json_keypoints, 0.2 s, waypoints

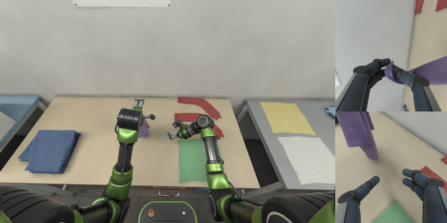R 549 -28 922, 50 56 -66, 81 -57 14, 50, tips 0 -34 146, 12 33 146, -12 33 146. L 587 143 1116, 95 1 -31, -31 9 -95, 0, tips 0 3 140, 12 -9 146, -12 -7 145. Base. Head 0 52. Camera 109 0 1661, 62 0 -78, 0 -100 0
{"right": {"points": [489.1, -94.6, 1001.4, 520.7, -8.1, 917.1, 577.2, -47.5, 926.5], "thumb": [0.0, -34.0, 145.5], "index": [11.5, 32.9, 146.4], "middle": [-11.5, 32.5, 146.4]}, "left": {"points": [472.8, 142.4, 1153.0, 583.8, 144.1, 1106.4, 589.9, 142.4, 1125.3], "thumb": [0.0, 2.9, 140.2], "index": [11.5, -9.3, 145.7], "middle": [-11.5, -6.7, 144.8]}, "base": [0.0, 0.0, 0.000], "head": [0.001, 0.900]}

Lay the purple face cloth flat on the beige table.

{"right": {"points": [501.9, -88.4, 1001.9, 535.6, -8.4, 913.8, 581.6, -46.3, 917.2], "thumb": [0.0, -29.0, 145.5], "index": [11.5, 27.9, 146.4], "middle": [-11.5, 27.5, 146.3]}, "left": {"points": [472.6, 142.3, 1153.2, 583.6, 143.9, 1106.5, 589.8, 142.2, 1125.5], "thumb": [0.0, -14.3, 130.3], "index": [11.5, 10.8, 135.9], "middle": [-11.5, 10.7, 135.2]}, "base": [-0.2, -0.2, 0.000], "head": [0.004, 0.901]}
